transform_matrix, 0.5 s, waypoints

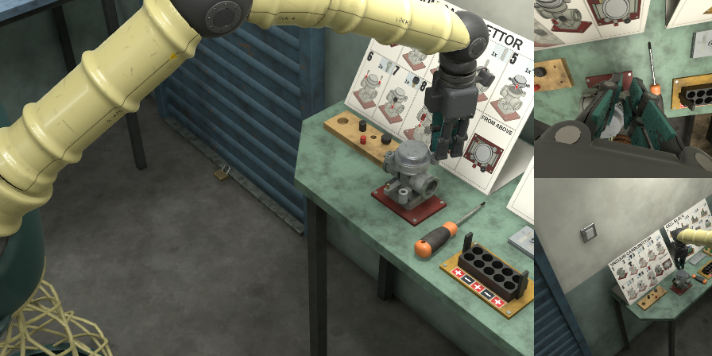R 920 -284 136, -1 0 -100, -22 -98 0, 14. Camera 175 -1190 1051, 29 70 -65, 90 -42 -5
matrix: 0.976 -0.219 -0.014 0.920 -0.219 -0.976 0.000 -0.284 -0.013 0.003 -1.000 0.136; gripper: 0.014

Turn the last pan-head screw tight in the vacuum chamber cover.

matrix: 0.965 0.261 -0.010 0.920 0.261 -0.965 -0.003 -0.274 -0.010 0.001 -1.000 0.135
